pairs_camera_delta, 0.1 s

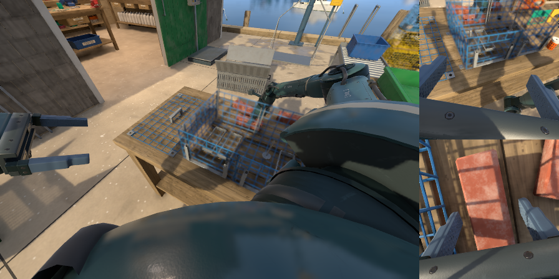R 227 -112 812, -30 51 81, 46 -66 59, 78. L -274 -2 309, 77 -5 63, 51 65 -56, 110. Base. Head -38 48. Camera 568, 0 -67 -74

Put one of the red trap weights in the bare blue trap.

R: position x=+0 y=+3 z=+4 rotation rx=+0.1 ry=+0.0 rz=+0.0 | base forward=+0 left=+0 turn_left=+0.0
